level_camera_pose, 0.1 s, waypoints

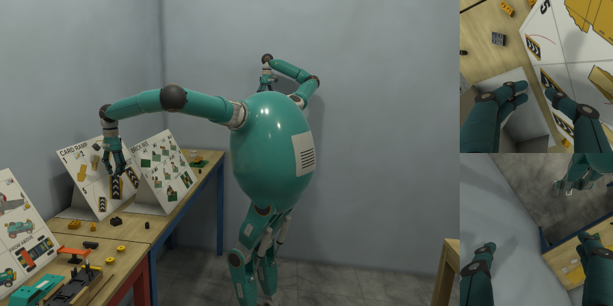R 223 187 2027, -1 100 -1, -65 -1 -76, 126, tips 0 -75 146, 12 74 147, -12 74 147. L -455 412 1237, 0 100 0, -83 0 56, 26, tips 0 22 146, 12 -21 146, -12 -21 146. Base. Camera 568, 0 26 97, 100 -2 0
R556547757499600499435499424126t500500500i500500500m500500500 L386603559500600500417500556026t500500500i500500500m500500500 B500500500

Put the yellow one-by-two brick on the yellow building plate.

R556547757500600500435500424126 L384610540500600500402500522026i500499500
